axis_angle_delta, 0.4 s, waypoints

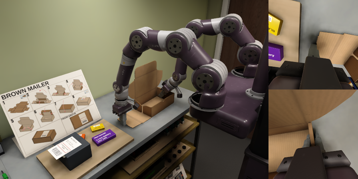R 502 -96 25, 58 -5 -81, 4 -99 10, 17. L 460 279 18, 0 0 -100, 5 -100 0, 0. Base. Camera -253 846 682, 66 -60 -46, -69 -73 -3

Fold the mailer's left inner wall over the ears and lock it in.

right position: 0.1 -0.2 -0.8; rotation: -0.58 -0.80 0.18 2.0; gripper: 1.5
left position: 0.2 -1.6 3.6; rotation: -0.90 0.30 -0.32 0.3; gripper: 0.0
base: 0.0 0.0 0.0
